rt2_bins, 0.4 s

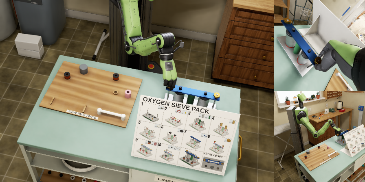R 587 -272 148, 0 0 -100, 91 -41 0, 15, tips 15 25 124, 15 65 125, 6 44 64, -10 43 57. Base. Camera 1391 -1108 1500, -49 39 -78, 58 81 4

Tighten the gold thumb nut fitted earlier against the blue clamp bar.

0 128 128 128 129 128 128 217 115 127 129 140 129 129 128 128 130 128 128 130 128 128 128
